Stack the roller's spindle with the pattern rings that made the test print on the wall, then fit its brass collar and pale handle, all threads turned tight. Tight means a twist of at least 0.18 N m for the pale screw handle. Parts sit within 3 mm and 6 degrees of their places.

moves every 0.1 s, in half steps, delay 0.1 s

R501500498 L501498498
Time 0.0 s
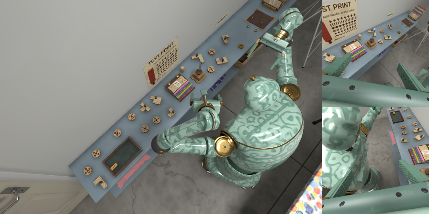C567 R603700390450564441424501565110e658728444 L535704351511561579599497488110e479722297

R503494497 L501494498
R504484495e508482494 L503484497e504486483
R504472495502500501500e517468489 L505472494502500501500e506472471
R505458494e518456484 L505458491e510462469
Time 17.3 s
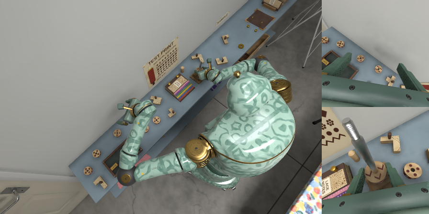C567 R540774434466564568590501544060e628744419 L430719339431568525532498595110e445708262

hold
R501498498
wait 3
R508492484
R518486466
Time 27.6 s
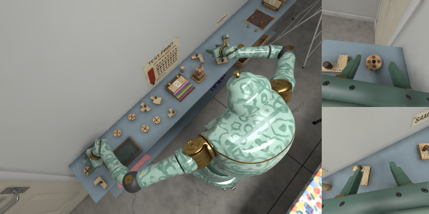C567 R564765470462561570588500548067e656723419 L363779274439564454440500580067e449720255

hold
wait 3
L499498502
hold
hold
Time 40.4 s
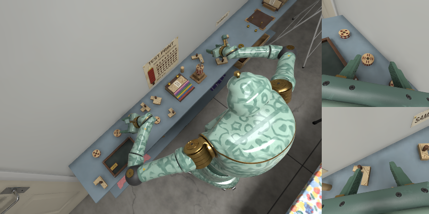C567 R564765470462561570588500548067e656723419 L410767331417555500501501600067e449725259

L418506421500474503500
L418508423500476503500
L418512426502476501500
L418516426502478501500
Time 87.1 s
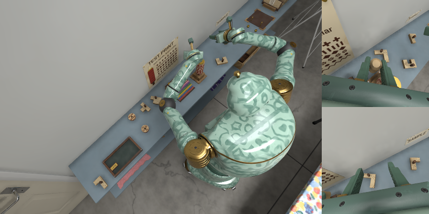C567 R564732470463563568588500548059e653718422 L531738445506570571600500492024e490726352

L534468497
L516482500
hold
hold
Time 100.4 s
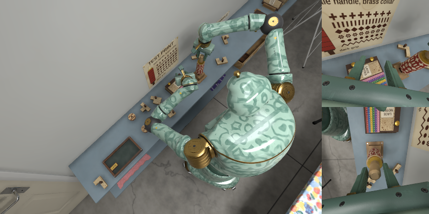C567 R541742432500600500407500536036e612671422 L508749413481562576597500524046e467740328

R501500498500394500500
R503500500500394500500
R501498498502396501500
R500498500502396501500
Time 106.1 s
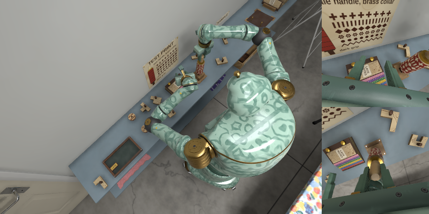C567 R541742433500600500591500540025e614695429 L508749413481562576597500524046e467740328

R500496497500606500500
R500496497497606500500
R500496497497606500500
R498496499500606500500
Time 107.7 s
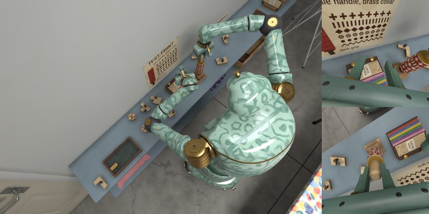C567 R542743433501600501403501477025e612672422 L508749413481562576597500524046e467740328

R500496497499606502500e503504503
R500496497497606503500e503498500
R500496497497606503500
R498496499499604502500
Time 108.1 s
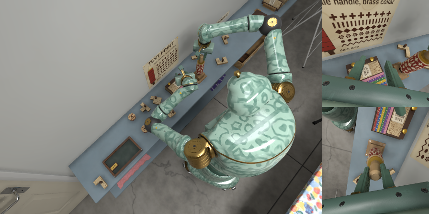C567 R542743432501600500411501546025e612671422 L508749413481562576597500524046e467740328

R498496499499600502500
R498496496500592500500e482452469
R498494499500560500500e479452466
R500494500500522500500
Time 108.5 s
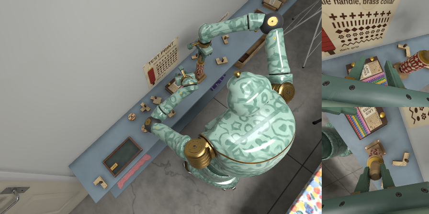C567 R541743432500600500462500593025e608662416 L508749413481562576597500524046e467740328

hold
R501496498502500501500
hold
hold
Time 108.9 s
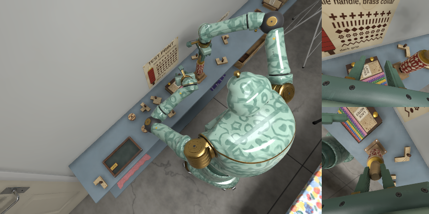C567 R541743432500600500467500594025e608661416 L508749413481562576597500524046e467740328

hold
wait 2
R500494500
hold
hold
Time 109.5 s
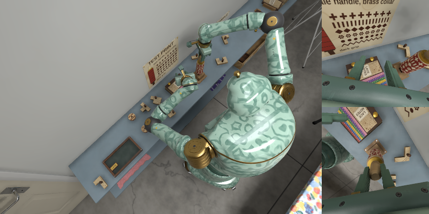C567 R541743432500600500467500594025e608661416 L508749413481562576597500524046e467740328

hold
R501496498502500501511
hold
hold
hold
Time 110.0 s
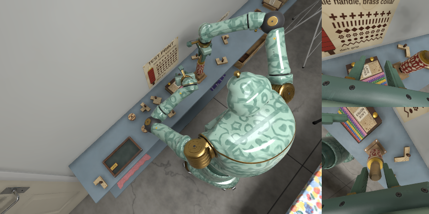C567 R541742432500600500467500594036e608661416 L508749413481562576597500524046e467740328

R500500500500484500500
R501500498501444498500
R501500498501410498500e520544529
R503500500500398500500
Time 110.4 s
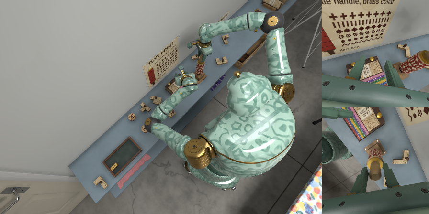C567 R541742432500600500441500581036e610666419 L508749413481562576597500524046e467740328

R502500501500398500500
R501498498500398500500
R501498498502396501500
R501500498502396501500
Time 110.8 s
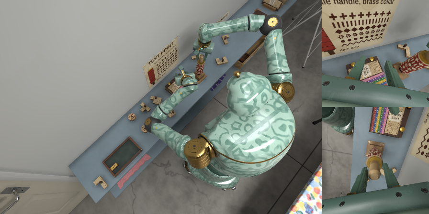C567 R541742432500600500401500516036e613675424 L508749413481562576597500524046e467740328

R501500498501398498500
R501500498501398498500
R501500498500396500500
R501500498500396500500
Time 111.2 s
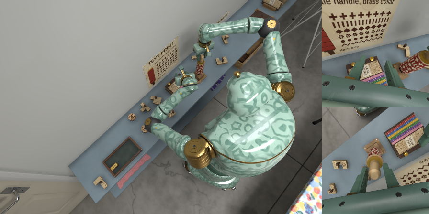C567 R541742432500600500426500433036e614682426 L508749413481562576597500524046e467741328

R500500500502398501500
R500500500502398501500
R501500498500396500500
R501500498501396498500
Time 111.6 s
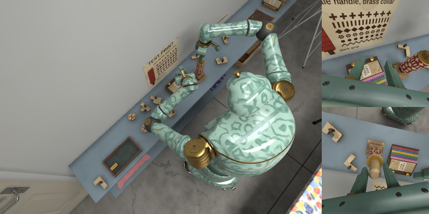C567 R541742432500600500485500401036e614689428 L508749413481562576597500524046e467741328

R501500498501398498500
R501498498500398500500
R501498498500396500500
R501500498502396501500
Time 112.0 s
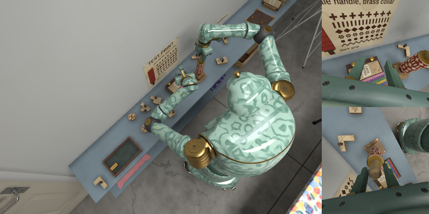C567 R541742432501600500559500420036e614696429 L508749413481562576597500524046e467741328

R500500500502396501500e499522502
R500500500500398500500
R501500498500398500500
R501500498500396500500
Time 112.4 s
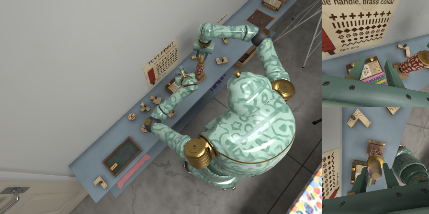C567 R541742432500600500599500485036e613701430 L508749413481562576597500524046e467740327

R501500498500396500500
R501500498500398500500
R500500497500398500500
R500498497502396501500
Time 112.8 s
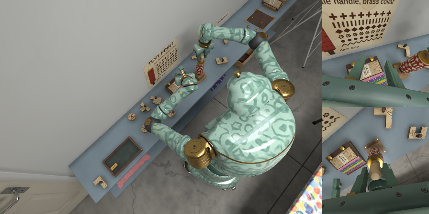C567 R541742433501600500580500560036e611708430 L508749413481562576597500524046e467740327

R500498500502396501500e497512500
R500500500500398500500e500498500
R501500498500398500500e500498500
R501498498500396500500e500498500
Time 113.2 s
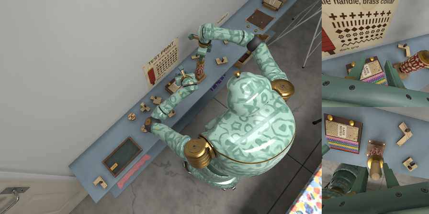C567 R541742433500600500514500599036e611709429 L508748413481562576597500524046e467740328

R501500498500396500500
R500498500500396500500
R501500498500412500500
R501500498500454500500
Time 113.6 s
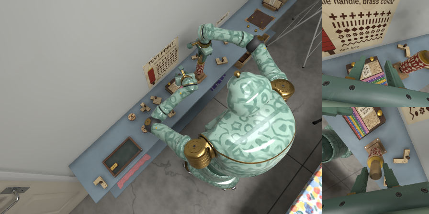C567 R541742433500600501441500580036e609713429 L508749413481562576597500524046e467740328

hold
hold
hold
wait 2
R500500500
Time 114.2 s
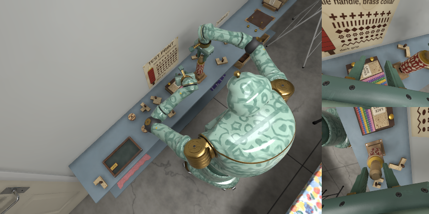C567 R541742433500600501432500573036e609713429 L508749413481562576597500524046e467740328

hold
R501500498
hold
hold
R501500498500500500479
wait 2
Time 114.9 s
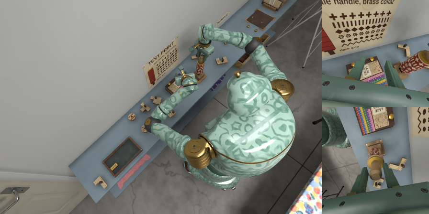C567 R542743432500600500432500573025e609714429 L508749413481562576597500524046e467740328

R500498500
R500498500500516500500
R498498499500556500500
R500498497500590500500
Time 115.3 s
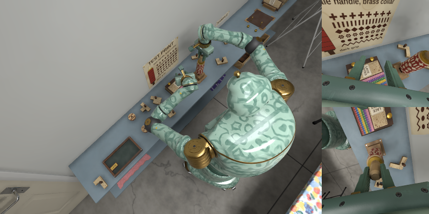C567 R541743433501600500447500585024e610712429 L508749413481562576597500524046e467740328

R501498498500602500500
R501498498500602500500
R501498498500602500500
R501498498500602500500
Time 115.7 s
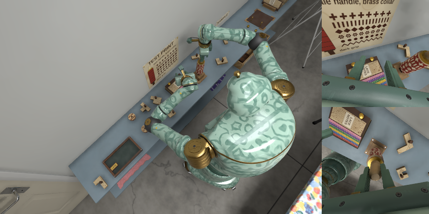C567 R541743432500600501531499595024e612705430 L508749413481562576597500524046e467740328

R500498500498604499500
R500498500498604499500
R500498497500602500500
R500498497500602500500
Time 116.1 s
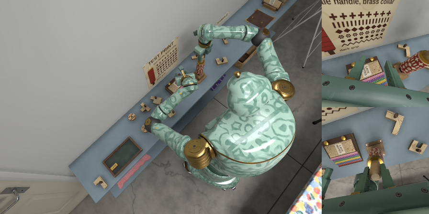C567 R541743433500600501584499554024e614697429 L508749413481562576597500524046e467740328

R501496498498604499500
R500496500497604500500
R500496497499602502500
R500496497500602500500
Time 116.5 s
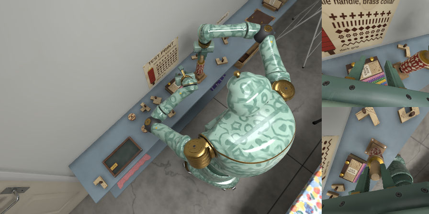C567 R542743433500600500598500478024e614691429 L508749413481562576597500524046e467740328

R500496497500604500500
R498496499499604502500
R498496499499602502500
R498496499499602502500
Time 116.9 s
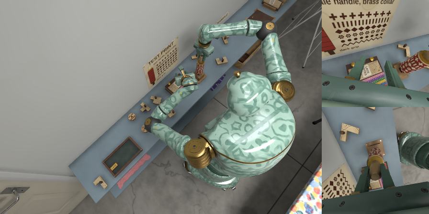C567 R541743433501600501554500416024e614684427 L508749413481562576597500524046e467740328

R498496499499604502500
R500496497499604502500
R500496497499602502500
R500496497497602500500e493460484
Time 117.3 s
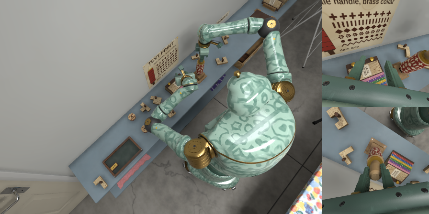C567 R541743433500600501478501402024e614678425 L508749413481562576597500524046e467740328

R498496499497604500500
R500496497497604500500e496482492
R500496497497602500500e500500500
R500496497497602500500e500500500
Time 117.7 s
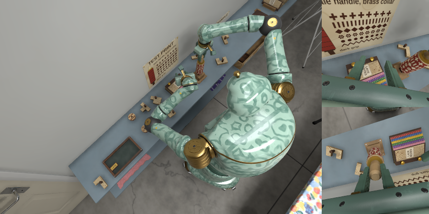C567 R541743433501600501416501446025e612673423 L508749413481562576597500524046e467740328

R500496497499604502500e501496498
R500496497499604502500e504502501
R500496497497604503500e503504503
R498496499497590503500e506498500
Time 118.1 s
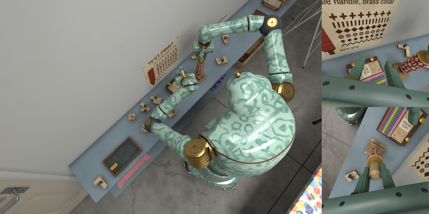C567 R542743433501600500402501521025e612673423 L508749413481562576597500524046e467740328

R498496499499550502500
L500500497
hold
hold
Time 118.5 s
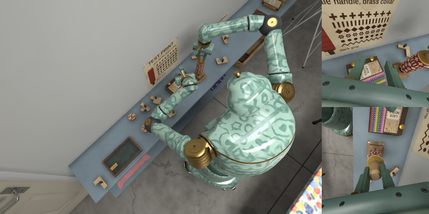C567 R542743432501600500409501542025e612672422 L508749413481562576597500524046e467740328

R498496499502532501500
R498496499502560501500
R498496499500544503500
R500498500500516503500
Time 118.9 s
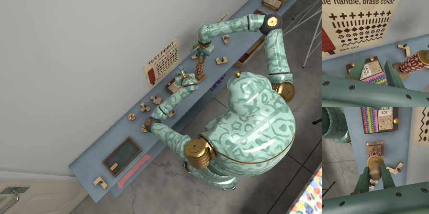C567 R541743432501600500424501565025e611669421 L508749413481562576597500524046e467740328

hold
hold
R498498499500534500500
R498498499500560500500
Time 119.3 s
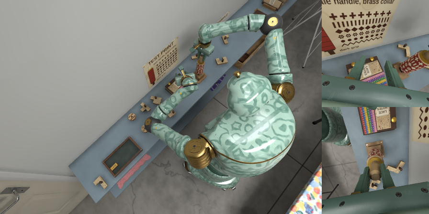C567 R541743432501600500431501573025e611669420 L508749413481562576597500524046e467740328

R500498500502544501500
hold
R500498500500504500500
hold
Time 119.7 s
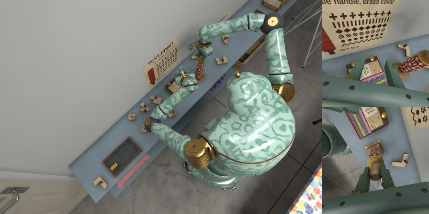C567 R541743432500600500446500584024e610667419 L508749413481562576597500524046e467740328

hold
R500498500500502500535
hold
hold
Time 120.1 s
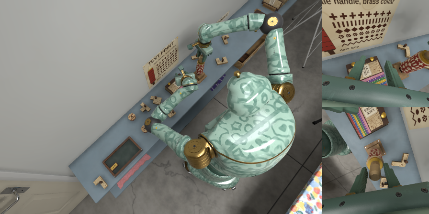C567 R541743433501600500447500585060e610667419 L508749413481562576597500524046e467740328

hold
R501496498
R501478498
R505458494
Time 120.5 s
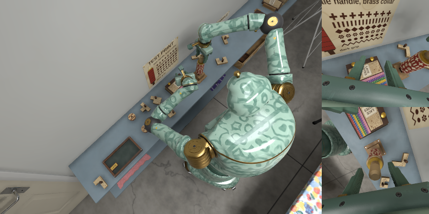C567 R541741433501600500447500585059e610666419 L508749413481562576597500524046e467740328

R521442475
R539436457
R556452443
R562474435
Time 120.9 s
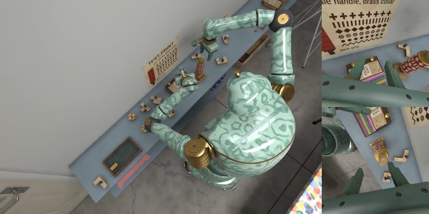C567 R551729423500600501447500585059e620658415 L508749413481562576597500524046e467740327

R552488447e549472476
R535496464e528474476
R517500480
hold
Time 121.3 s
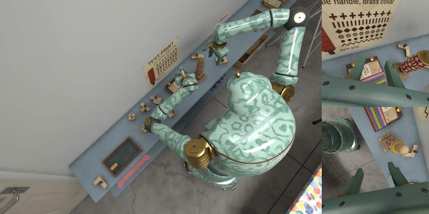C567 R557728416500600501447500585059e627653410 L508749413481562576597500524046e467740327

hold
hold
R501498498
hold
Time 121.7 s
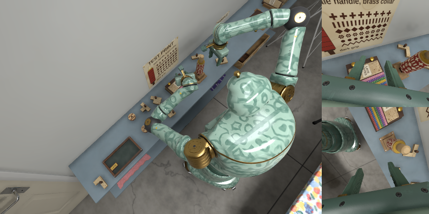C567 R557728416501600500447500585059e627653410 L508749413481562576597500524046e467740327

hold
hold
hold
hold
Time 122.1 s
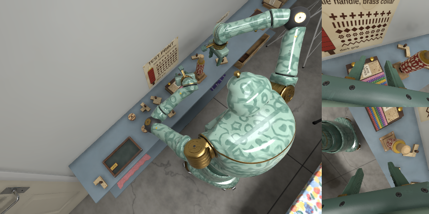C567 R557728416501600500447500585059e627653410 L508749413481562576597500524046e467740327

hold
hold
hold
hold
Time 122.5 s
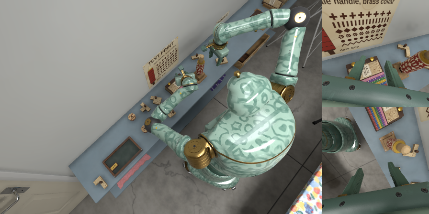C567 R557728416501600500447500585059e627653410 L508749413481562576597500524046e467740327

done
